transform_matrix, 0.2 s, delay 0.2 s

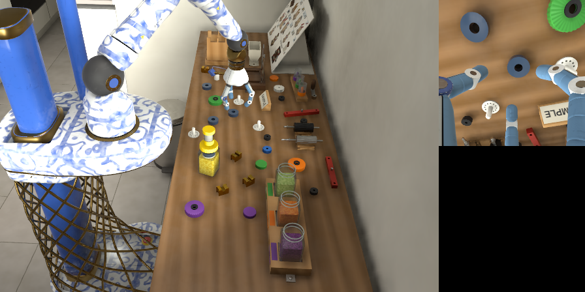R 427 338 67, 0 0 -100, 65 76 0, 72, tips 0 -44 147, 39 22 147, -38 22 146. Base. Camera 415 -1000 943, -3 77 -63, 100 4 1
matrix: -0.758 0.652 0.000 0.427 0.652 0.758 -0.004 0.338 -0.003 -0.003 -1.000 0.067; gripper: 0.072; thumb: 0.000 -0.044 0.147; index: 0.039 0.022 0.147; middle: -0.038 0.022 0.146
base: 0.000 0.000 0.000

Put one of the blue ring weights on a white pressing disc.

matrix: -0.759 0.651 0.002 0.422 0.651 0.759 0.002 0.350 0.000 0.002 -1.000 0.052; gripper: 0.073; middle: -0.037 0.021 0.146
